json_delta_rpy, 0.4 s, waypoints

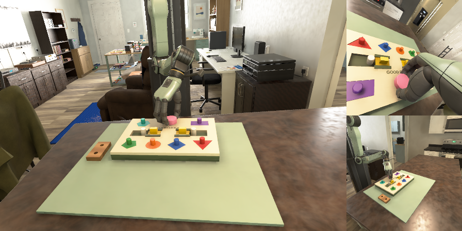R 461 80 66, 1 0 -100, 80 -60 0, 45, tips 20 23 148, 31 88 150, 8 87 149, -14 52 68. Base. Camera 1224 211 426, -90 -14 -41, -12 99 -7

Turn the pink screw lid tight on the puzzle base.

{"arm": {"position": {"x": -0.4, "y": 0.4, "z": 0.8}, "rotation": {"roll": -0.3, "pitch": 0.2, "yaw": -30.5}, "grip": 0.26, "thumb": {"thumb_x": 0.7, "thumb_y": 10.3, "thumb_z": -1.6}, "index": {"index_x": -0.9, "index_y": -6.0, "index_z": -0.9}, "middle": {"middle_x": 0.0, "middle_y": -5.1, "middle_z": -1.3}, "ring": {"ring_x": 0.0, "ring_y": 0.1, "ring_z": 0.0}}}
